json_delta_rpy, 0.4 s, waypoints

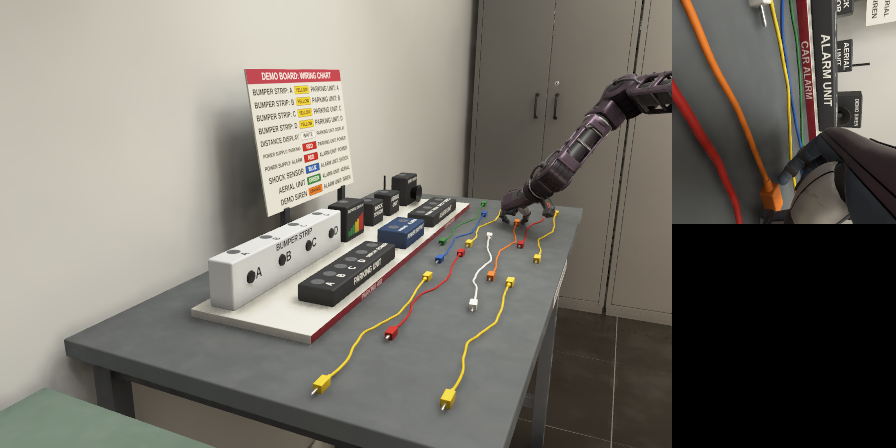R 316 -555 11, -31 -57 -76, 89 -45 -3, 15, tips 13 20 105, 13 59 105, 6 37 63, -8 34 55, -17 33 50. Base. Camera 878 873 396, -6 -96 -26, -100 6 -1

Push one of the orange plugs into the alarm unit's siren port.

{"arm": {"position": {"x": 0.0, "y": -1.0, "z": -0.6}, "grip": 0.09, "thumb": {"thumb_x": 0.1, "thumb_y": 6.3, "thumb_z": 0.0}, "index": {"index_x": 0.0, "index_y": -5.2, "index_z": 0.1}, "middle": {"middle_x": -1.0, "middle_y": 0.0, "middle_z": 0.0}, "ring": {"ring_x": 0.0, "ring_y": 0.0, "ring_z": -0.3}, "little": {"little_x": 0.3, "little_y": 0.0, "little_z": 0.0}}, "base": {"forward": 0.0, "left": -0.2, "turn_left": 0.0}}
